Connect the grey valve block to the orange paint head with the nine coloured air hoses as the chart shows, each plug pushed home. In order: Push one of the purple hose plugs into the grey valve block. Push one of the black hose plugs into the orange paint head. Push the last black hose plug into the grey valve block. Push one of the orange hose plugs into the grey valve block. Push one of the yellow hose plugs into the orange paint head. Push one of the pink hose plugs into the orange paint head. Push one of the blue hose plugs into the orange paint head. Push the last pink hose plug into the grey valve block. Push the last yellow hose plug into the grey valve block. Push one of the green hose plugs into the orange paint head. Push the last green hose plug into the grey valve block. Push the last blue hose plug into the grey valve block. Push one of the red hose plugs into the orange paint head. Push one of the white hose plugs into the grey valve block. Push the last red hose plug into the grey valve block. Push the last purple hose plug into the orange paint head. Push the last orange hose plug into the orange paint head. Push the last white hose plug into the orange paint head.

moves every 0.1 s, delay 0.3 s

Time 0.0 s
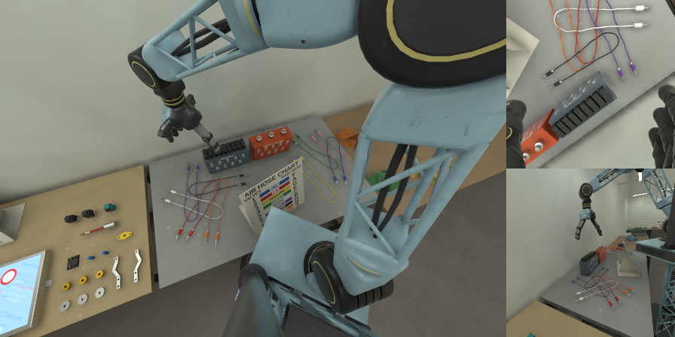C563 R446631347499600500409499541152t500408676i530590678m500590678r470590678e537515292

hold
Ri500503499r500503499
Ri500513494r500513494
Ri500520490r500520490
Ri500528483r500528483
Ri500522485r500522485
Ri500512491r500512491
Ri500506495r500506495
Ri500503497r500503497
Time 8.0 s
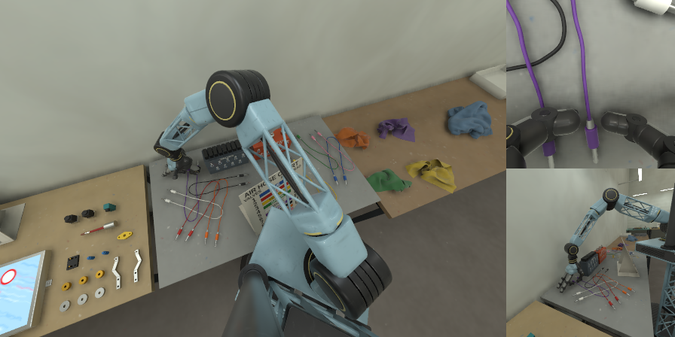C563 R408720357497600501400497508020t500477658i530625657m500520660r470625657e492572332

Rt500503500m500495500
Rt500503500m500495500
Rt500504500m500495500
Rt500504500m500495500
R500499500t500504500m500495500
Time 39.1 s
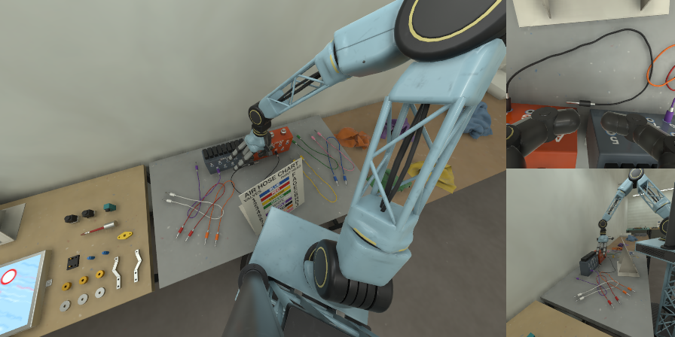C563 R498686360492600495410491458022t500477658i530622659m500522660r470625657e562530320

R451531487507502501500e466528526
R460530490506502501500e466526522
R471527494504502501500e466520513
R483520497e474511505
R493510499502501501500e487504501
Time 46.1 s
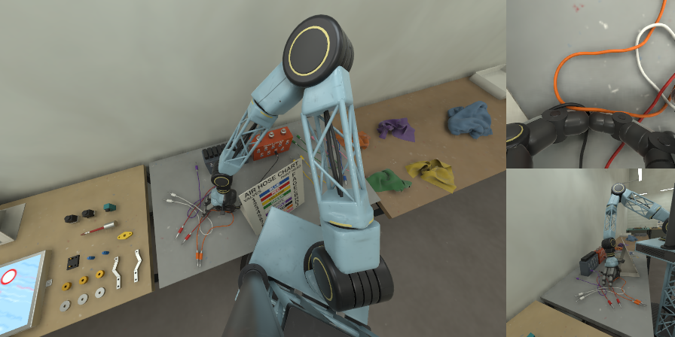C563 R464717303491596473400492503004t500484658i530610668m500511659r470612666e534556342

Ri500506495
Rr500502498
hold
R501497501
R501484508501500500500
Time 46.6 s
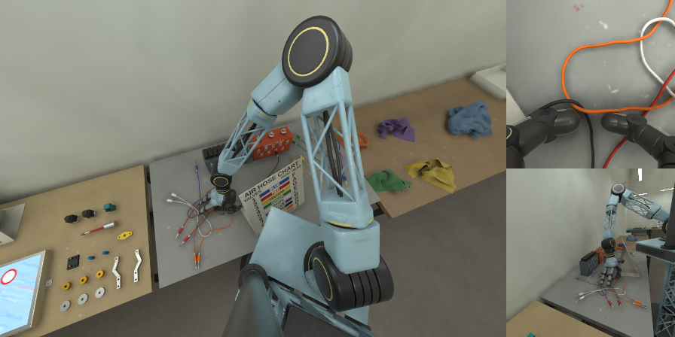C563 R464717303492596473400492503022t500476658i530624657m500522660r470624657e534556342

R502469517503501499500
R504464533507502499500
R506469547510502498500
R506482556513502497500
R506495556515502496500e488482481
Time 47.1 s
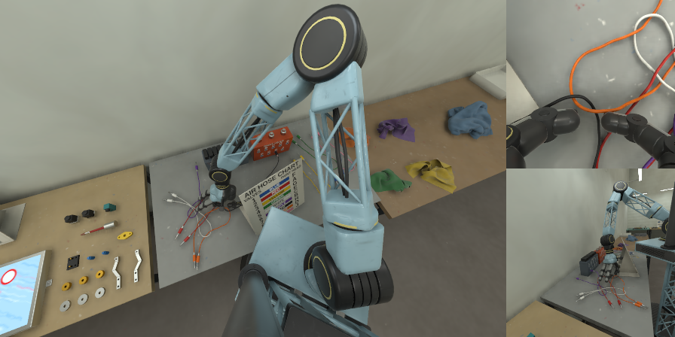C563 R465707310492597478400493503023t500476658i530624657m500522660r470624657e540548337

R504509543513502497500
R503517529510502498500
R502515514
R500506504
hold
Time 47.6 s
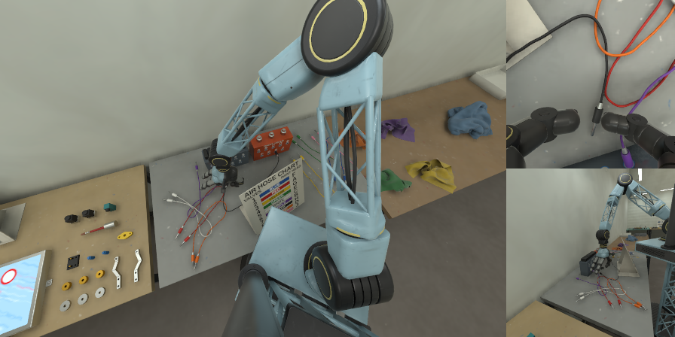C563 R468706334496600498400496506023t500476658i530624657m500522660r470625657e537542330

hold
R490514498501509499500
R482527497501517499500
R482532496501514500500
R493526498501506500500
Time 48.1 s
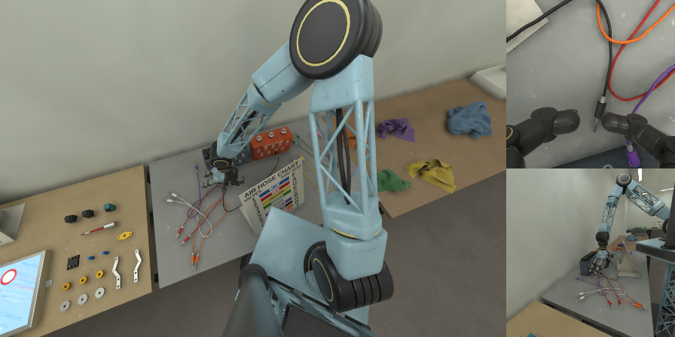C563 R467709336497600500401497511023t500476658i530624657m500522660r470625657e531543330

R500514499
R501505500
R500501500500500500500m500500501
hold
hold
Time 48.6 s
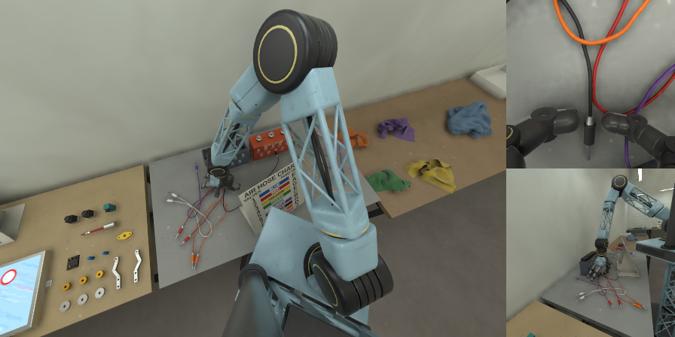C563 R463720335497600501403497523022t500476658i530624657m500521659r470625657e519548330

R499500498500500500500t500502500m500500502
R499499497t500505500m500496501
hold
Rt500505500m500495500
Rt500504500m500495500
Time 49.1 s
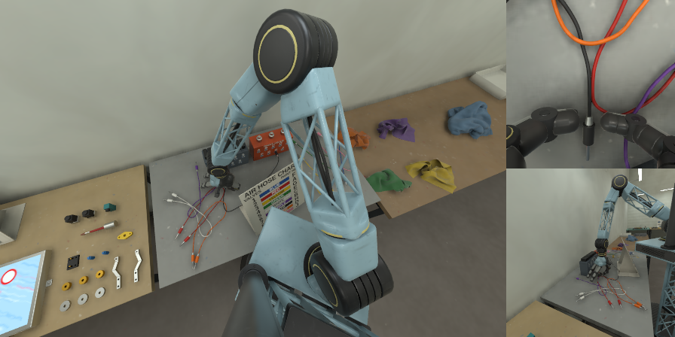C563 R462720334497600501403497523019t500478658i530624657m500520660r470625657e519548330

Rm500495500
Rt500504499m500495500
Rt500504499m500495500
Rt500504500m500495500
R500499499t500504500m500495500
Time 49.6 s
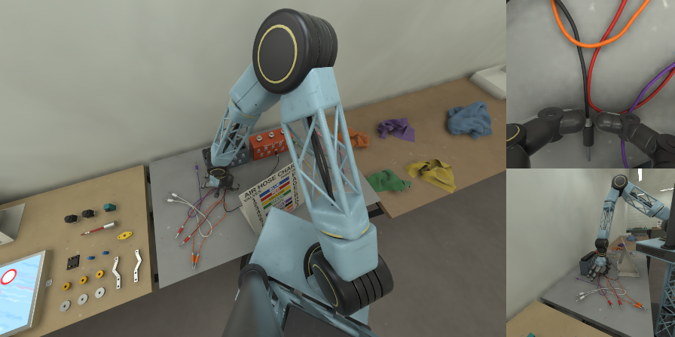C563 R462719334497600501403497523007t500483658i530624657m500514660r470625657e519548330

R500497499t500499500m500499500
R500492499t500502498i500498502m500495497r500498502
R501481499500497501500t500503498i500495504m500494497r500495505
R502471500499493502500t500504498i500493506m500494497r500493506
R505473505498485503500i500492506m500493497r500492506
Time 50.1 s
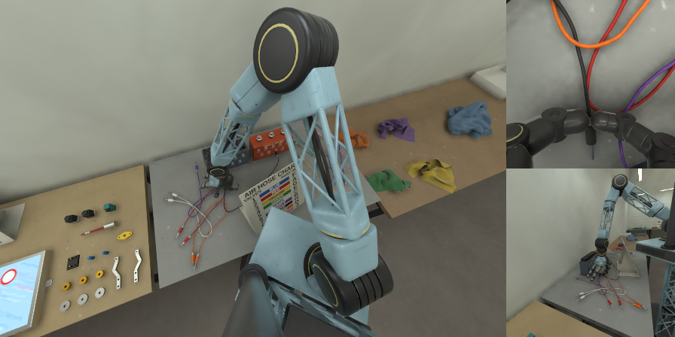C563 R462718334497600501403497523001t500486658i530624657m500510660r470624657e520547329

R507482510497478504500t500504497i500492506m500493496r500493505e549505520
R509490513496475505500t500505497i500492506m500492496r500492506
R510495514494475506500i500492505m500492495r500492505
R510499514493475506500t500506497i500492505m500491495r500492505
R508506514494478505500i500492505r500492505
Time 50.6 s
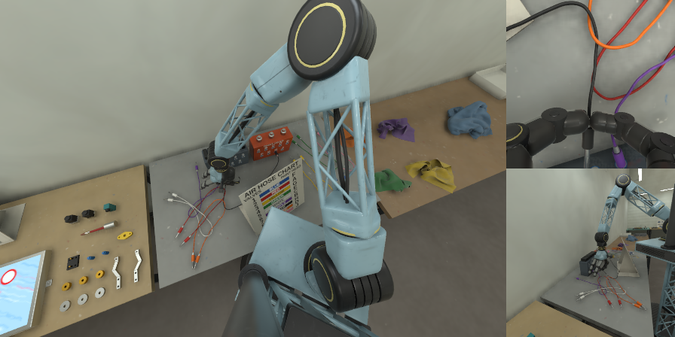C563 R465707337492600497400492495000t500486658i530613666m500509660r470614666e540545334

R506516512496484504500i500492505r500492505
R502519507498491502500i500492504r500492505
R501513503i500492504r500494503
hold
R501499500500500500500
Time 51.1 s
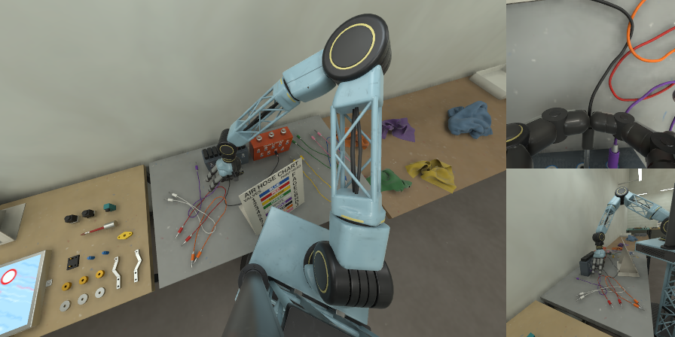C563 R468711343488598485408483464000t500487658i530601673m500509660r470601674e557560347

Ri500498501r500497501
hold
hold
hold
R500502502500500502500
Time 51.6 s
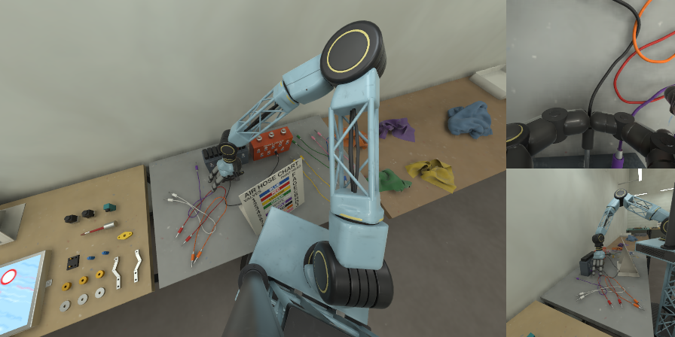C563 R468712343488598485409483463000t500487658i530596676m500509660r470596676e557561348

R500504504500500503500
R499503506
R498500507
R497498506501500501500
R498498506503499502500
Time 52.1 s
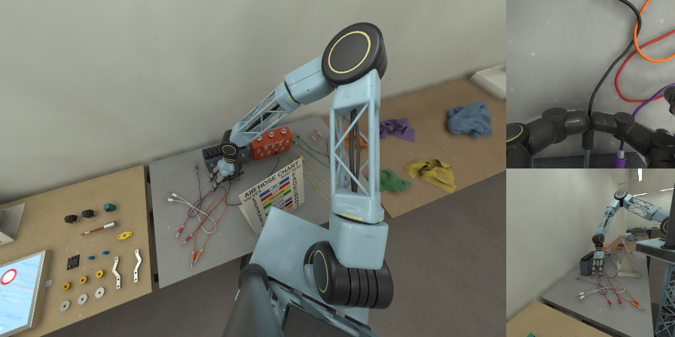C563 R468713344485598485409480463000t500487658i530595676m500509660r470595676e559563349

R498496506507496504500
R498494506511494505500
R498495507514493506500e483472481
R498497508514493507500e478472479
R497499509510494506500e479478483
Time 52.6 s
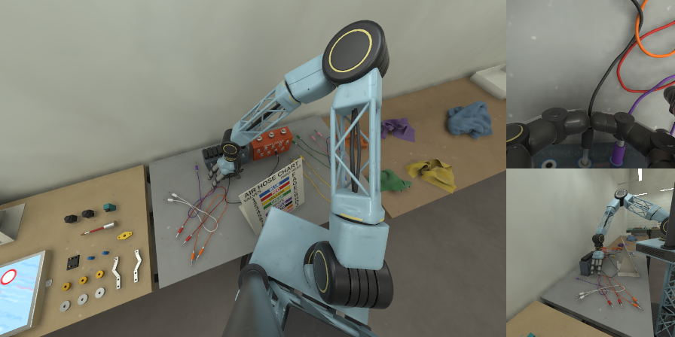C563 R466712348481598492412480457000t500486658i530595676m500509660r470595676e557558346

R496498511507496504500e485487488
R496499512e495497497
R495499516e502504503
R495499516
R496499512
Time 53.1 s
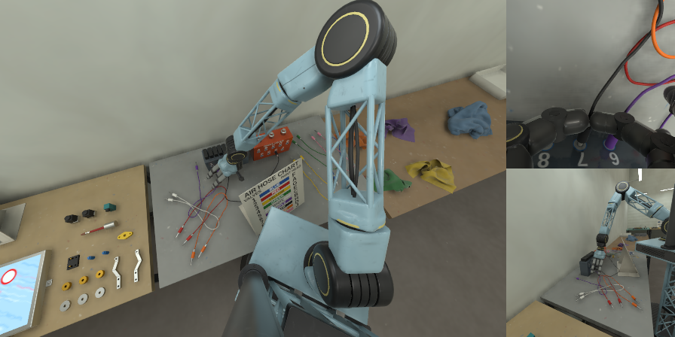C563 R465711352474596505418480447000t500486659i530595676m500509660r470595676e549550340

hold
hold
R499498503
R501498499
R501499498
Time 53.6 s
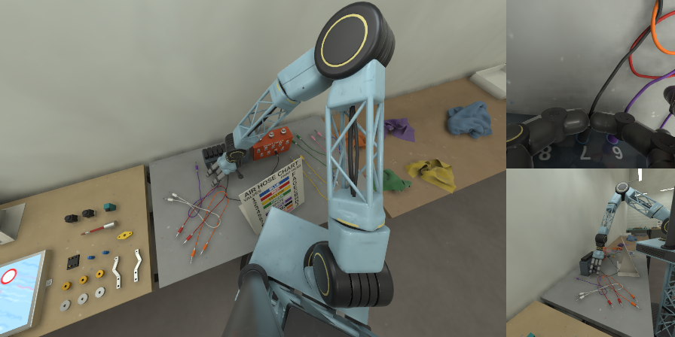C563 R464712354474596505417480447000t500486659i530595676m500509660r470595676e550551341

hold
hold
Rt500506496m500492496
Rt500502499m500497499
Rt500499500m500501500
R501499499
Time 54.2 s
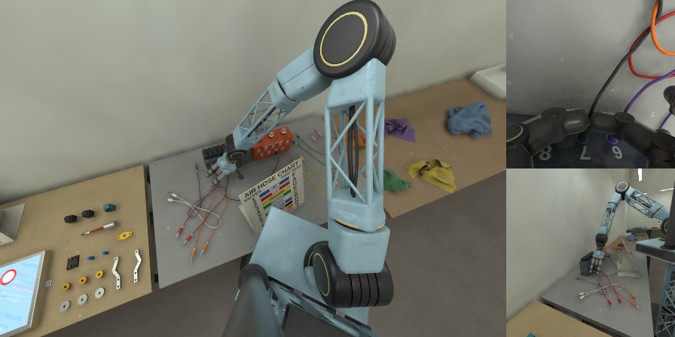C563 R465711353473596506418480447000t500485660i530595676m500509660r470595676e549550340

Rt500499500m500501500
Rt500498500m500502500
Rt500496500m500504500
Rt500494499i500514492m500507500r500514492
Rt500492498i500517491m500510500r500517491
Ri500517490r500517490
Rt500497499i500515490r500515490
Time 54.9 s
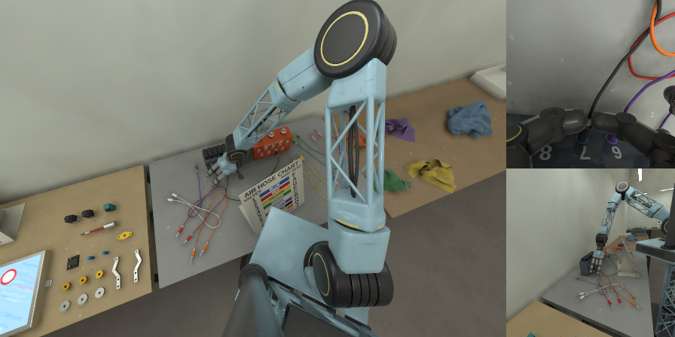C563 R465711353473596506418480447006t500482660i530596676m500512660r470595676e549550339

Rt500499500i500513490r500513490
hold
Rr500505495
Ri500503498
hold
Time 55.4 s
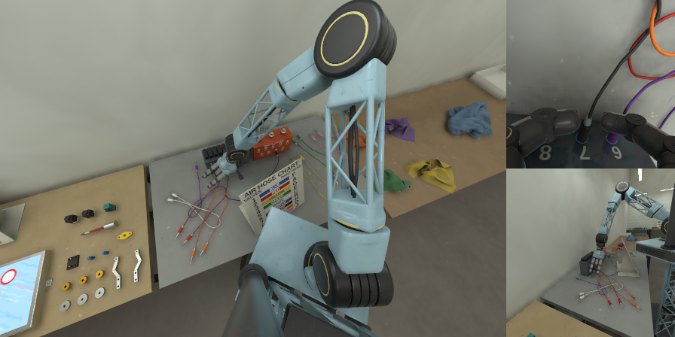C563 R465711353473596506418480447022t500476658i530621660m500521660r470621660e549550339

R501498499499501500500r500501499
R502486495496503497500
R504472490492506495500i500501499r500501500
R503460485488505492500
R501452481485501489500
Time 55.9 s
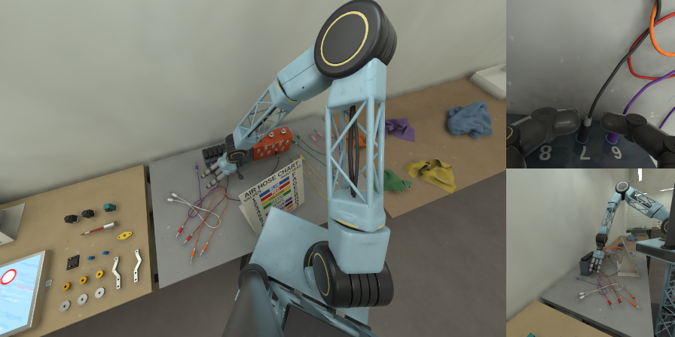C563 R465711353474596505417480448022t500476658i530624658m500521660r470624657e552550340

R496450473485493488500e520507505
R491460460490478490500i500502498e502508506
R487475450495465493500
R485488446499458496500
R485495446501457498500
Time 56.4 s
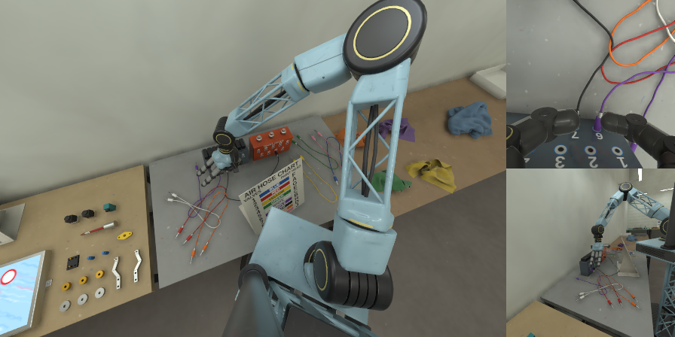C563 R465689342490598486415484450022t500476658i530623658m500521660r470625657e563550340

R487499445502457500500
R487501445503457501500e467506502
R487503445503458502500e466508502
R487507445502458503500e463510502
R486511445501458503500e459513501
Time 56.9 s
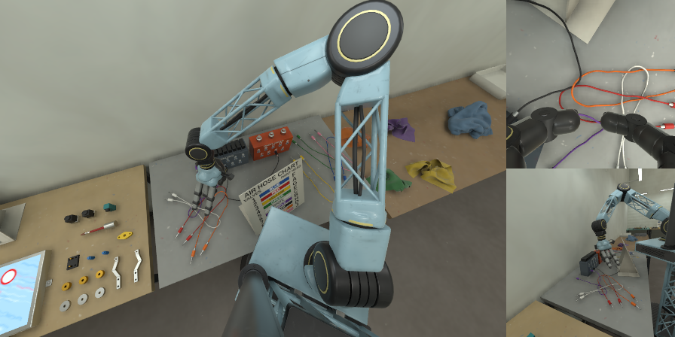C563 R458684315506599486470488405022t500476658i530623659m500521660r470625657e548552341

R486516444501458504500e456517501
R486521444501459504500e452521500
R487525445500459504500
R488528448499460504500
R489530453499464504500
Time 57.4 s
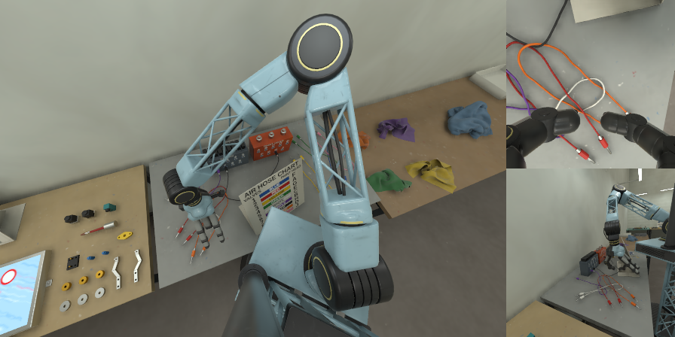C563 R451690287507600496544493410022t500476658i530623659m500521660r470625657e526560342

R492529463499473503500e459527496
R494524475499482502500e471523498
R497513489499491501500e486513500
Re497504501
hold
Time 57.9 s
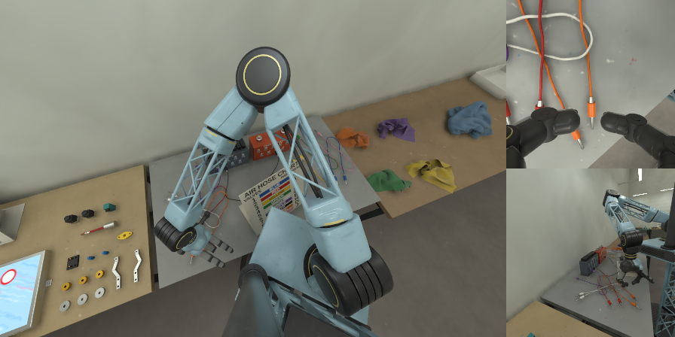C563 R446705263504600499588496452022t500476658i530623659m500521660r470625657e503573340

hold
R504515506500503500500
R507529510500504500500
R507532509500504500500
R503524504e495519506
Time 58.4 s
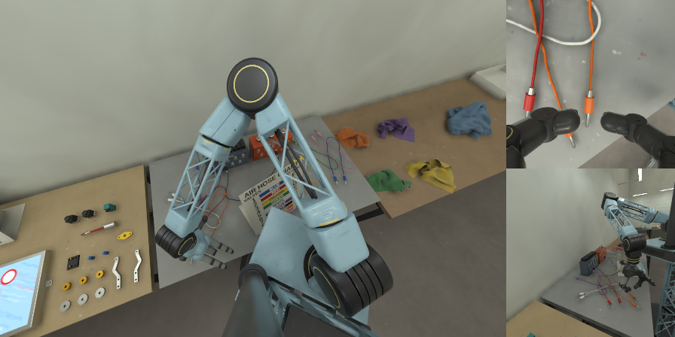C563 R445707262503600498590497456022t500476658i530623659m500521660r470625657e502575340

R501513500e496512503
hold
hold
hold
hold
